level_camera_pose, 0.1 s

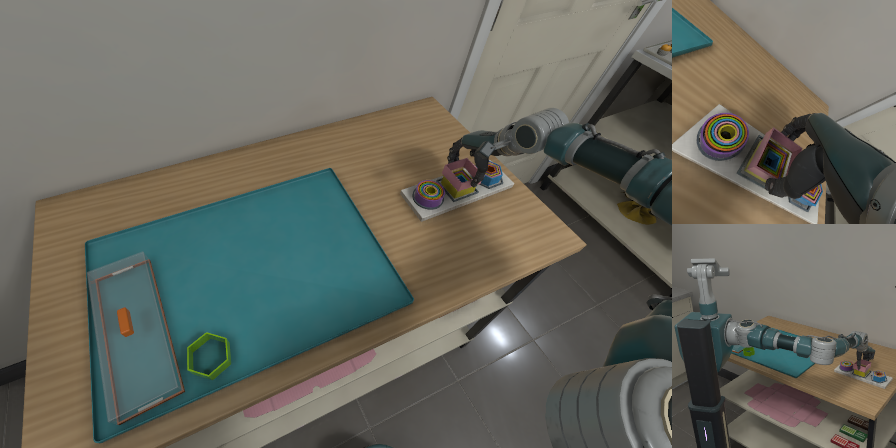R 334 599 614, 0 100 1, -43 -1 90, 65, tips 15 7 125, 24 86 125, 7 86 126, -10 43 56, -22 41 51. Base. Camera 1493, 2 80 60, 100 -3 0
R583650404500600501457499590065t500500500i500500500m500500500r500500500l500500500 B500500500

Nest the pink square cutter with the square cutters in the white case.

R584651403500600501457499590050t500512500i499494500m500494499
